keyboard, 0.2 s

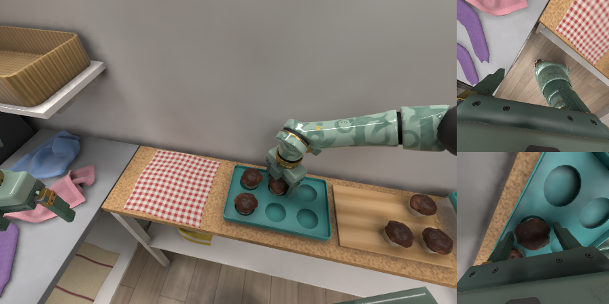R 160 580 358, 0 100 0, 54 0 -84, 80. L -369 397 165, 0 100 0, 99 0 15, 110. Base. Head -8 50. Camera 623, 0 77 64, 100 0 0

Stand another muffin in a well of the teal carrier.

R> r14
